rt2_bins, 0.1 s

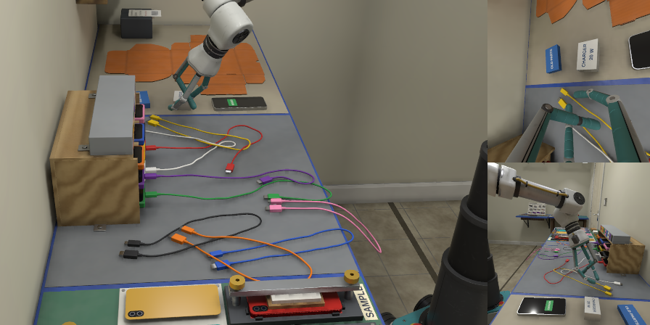R 553 -623 908, 32 -48 -82, -45 68 -57, 47, tips 0 53 155, 16 9 199, -15 9 200. Base. Camera 1139 751 1596, -44 -74 -50, -87 48 5

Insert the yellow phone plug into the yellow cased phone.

0 128 128 128 128 128 128 188 128 128 128 128 128 128 128 128 128 128 128 128
